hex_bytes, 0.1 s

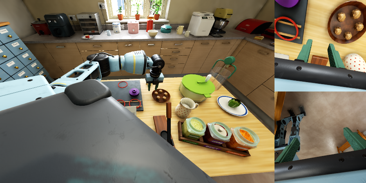R 503 268 -209, -15 97 -17, 74 0 -67, 110. L 112 469 479, 0 100 -1, 100 0 9, 40. Base. Head 42 46. Camera 619, 0 72 69, 100 0 0

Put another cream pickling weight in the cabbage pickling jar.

8008008008008008000008BB70582E8007FE7CEA33800800800800800
